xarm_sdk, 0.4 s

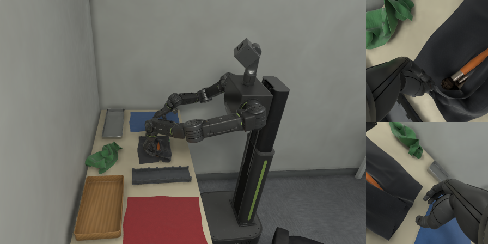R 498 -241 93, 0 0 -100, 100 0 0, 35, tips 13 16 104, 17 63 105, 4 64 105, -10 64 102, -23 66 92. L 548 -2 48, -52 7 -85, -85 11 52, 0, tips 13 -37 104, 19 -42 106, 3 -36 104, -10 -38 102, -23 -40 92. Base. Camera 636 1297 1069, -16 -84 -52, -99 14 7
right.set_servo_cartesian([498.5, -240.6, 93.0, 179.8, 0.2, 90.0])
right.set_gripper_position(373)
right.move_thumb(12.6, 15.7, 104.1)
right.move_index(17.4, 63.2, 105.1)
right.move_middle(3.5, 64.1, 105.1)
right.move_ring(-10.4, 64.1, 102.0)
right.move_little(-23.3, 66.1, 92.1)
left.set_servo_cartesian([547.8, -1.6, 48.2, 148.6, 0.1, -97.2])
left.set_gripper_position(0)
left.move_thumb(13.2, -36.8, 104.2)
left.move_index(19.2, -42.4, 105.7)
left.move_middle(3.0, -36.1, 104.4)
left.move_ring(-10.4, -38.5, 102.5)
left.move_little(-23.2, -40.0, 91.9)
base.move(0.0, 0.0, 0.0)

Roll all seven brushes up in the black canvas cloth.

right.set_gripper_position(377)
right.move_thumb(12.8, 15.4, 104.0)
right.move_index(17.4, 63.3, 105.0)
right.move_middle(3.5, 63.9, 104.8)
right.move_ring(-10.5, 63.9, 101.9)
right.move_little(-22.9, 66.7, 91.8)
left.set_servo_cartesian([548.8, 11.4, 46.9, 149.0, 0.1, -90.7])
left.move_thumb(16.8, -65.3, 87.9)
left.move_index(15.0, -23.6, 96.3)
left.move_middle(4.4, -29.2, 100.8)
left.move_ring(-10.4, -39.1, 102.4)
left.move_little(-23.1, -39.9, 91.9)
base.move(0.0, 0.2, 0.0)
